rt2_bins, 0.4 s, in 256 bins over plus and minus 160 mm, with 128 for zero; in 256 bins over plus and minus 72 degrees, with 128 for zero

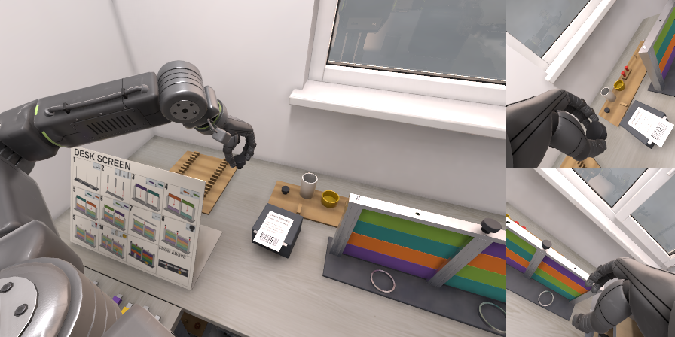R 503 -332 392, -1 0 -100, 100 10 -1, 40, tips 13 12 105, 20 66 105, 5 65 105, -8 34 55, -18 33 50. L 444 306 333, 0 0 -100, -99 16 0, 23, tips 13 -20 105, 20 -57 105, 5 -56 105, -9 -36 48, -18 -34 44. Base. Head 34 41. Camera 122 48 668, 62 42 -66, 57 -82 0

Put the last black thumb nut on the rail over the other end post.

0 128 128 128 128 128 128 126 128 128 128 128 128 128 128 128 128 128 128 128 128 128 128 128 128 128 128 128 128 229 128 128 128 128 128 128 128 128 128 128 128 128 128 128 128 127 127 141 128 128
